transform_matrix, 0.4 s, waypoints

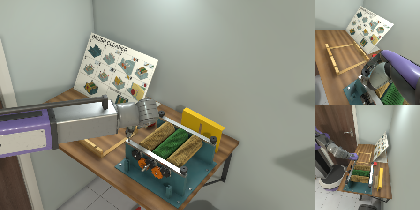R 649 -199 161, -15 27 -95, 87 50 0, 20, tips 16 31 121, 23 66 123, 6 65 122, -8 29 64, -17 31 56. Base. Camera -41 -810 955, 66 47 -59, 61 -79 5
matrix: -0.473 0.868 -0.153 0.649 0.825 0.497 0.268 -0.199 0.308 0.001 -0.951 0.161; gripper: 0.020; thumb: 0.016 0.031 0.121; index: 0.023 0.066 0.123; middle: 0.006 0.065 0.122; ring: -0.008 0.029 0.064; little: -0.017 0.031 0.056
base: 0.000 0.000 0.000

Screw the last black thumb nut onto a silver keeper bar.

matrix: -0.490 0.866 -0.099 0.647 0.825 0.497 0.269 -0.200 0.282 0.050 -0.958 0.157; gripper: 0.005; thumb: 0.017 0.047 0.116; index: 0.023 0.057 0.121; middle: 0.006 0.058 0.119; ring: -0.008 0.029 0.063; little: -0.016 0.031 0.057
